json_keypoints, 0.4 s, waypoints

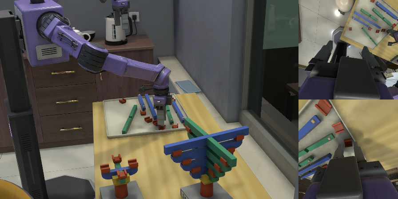R 438 -449 53, 0 0 -100, -59 -81 0, 35. L 421 -54 402, 0 0 -100, 0 -100 0, 94. Base. Camera -189 -1789 772, 36 85 -39, 91 -41 -4
{"right": {"points": [438.3, -449.2, 172.7, 454.5, -427.2, 52.7, 421.9, -471.5, 52.7]}, "left": {"points": [420.8, -53.5, 522.1, 421.0, -110.5, 402.1, 420.8, 3.5, 402.1]}, "base": [0.0, 0.0, 0.000]}

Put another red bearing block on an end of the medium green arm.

{"right": {"points": [438.1, -449.0, 151.6, 454.3, -426.9, 31.5, 421.7, -471.3, 31.6]}, "left": {"points": [420.8, -53.8, 522.1, 421.0, -110.8, 402.1, 420.8, 3.2, 402.1]}}
